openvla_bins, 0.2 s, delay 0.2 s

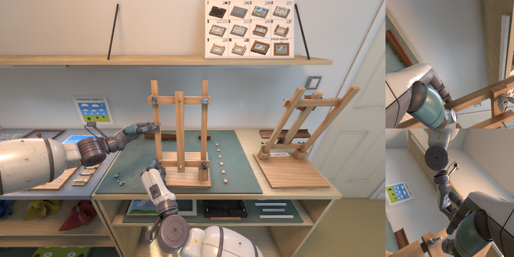R -136 157 628, 1 -27 96, -55 -81 -22, 3, tips 22 41 153, 24 75 154, 8 54 93. L -159 -9 660, 98 -20 -5, 0 25 -97, 1, tips 23 -44 153, 24 -74 154, 9 -56 78. Base. Head 0 30. Camera 1444, 0 -87 -50

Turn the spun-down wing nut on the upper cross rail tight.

132 121 124 128 127 113 8 128 128 128 128 128 128 128 128 128 128 128 128 128 128 128 0 128 128 128 128 128 128 128 128 128 128 128 128 128 128
